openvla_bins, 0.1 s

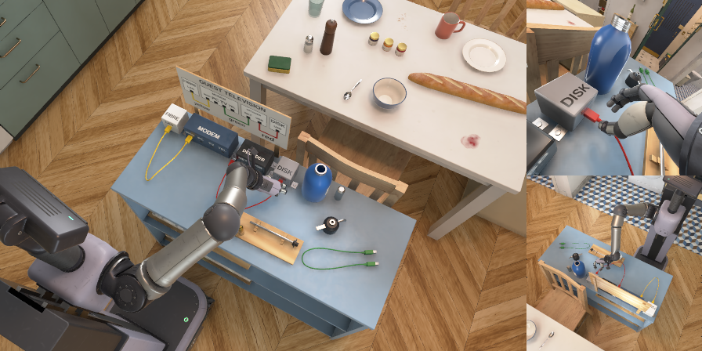R 44 34 1395, 18 6 98, 89 42 -19, 26, tips 12 20 104, 20 58 105, 5 59 105, -8 34 55. Base. Camera 1352, 1 -42 -91

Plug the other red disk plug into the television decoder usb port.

123 124 129 128 128 128 84 128 128 128 128 128 128 128 128 128 128 128 128 128 128 128
